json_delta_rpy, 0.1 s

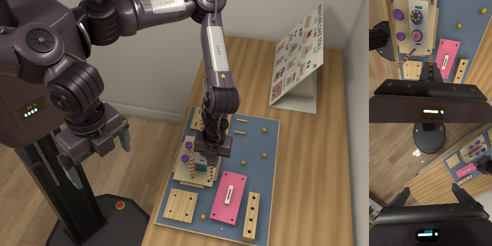R 375 -14 520, 0 0 -100, 0 100 0, 110. L 380 333 153, 0 0 -100, 86 51 0, 9. Base. Camera 782 -181 1114, -46 45 -76, 72 70 -2

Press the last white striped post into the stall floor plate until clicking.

{"left": {"position": {"x": -2.4, "y": 0.8, "z": -3.8}, "grip": 0.00}}
